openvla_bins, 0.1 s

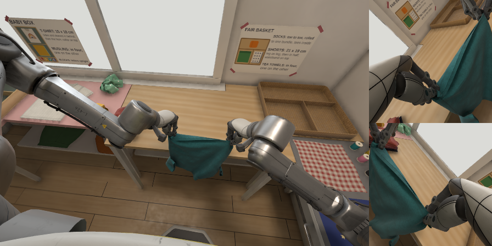R 188 74 649, 0 62 79, -31 -75 59, 0, tips 18 45 134, 27 55 136, 6 53 136, -11 51 132. L -60 45 673, 0 62 79, -58 64 -50, 0, tips 19 -54 132, 29 -61 138, 4 -45 131, -11 -50 131. Base. Head 9 52. Camera 1606, 0 -62 -79

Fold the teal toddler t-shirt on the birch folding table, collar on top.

129 127 134 128 128 128 0 128 128 128 128 128 128 128 128 128 128 128 128 129 127 134 128 128 128 0 128 128 128 128 128 128 128 128 128 128 128 128 128 128 128 128 128
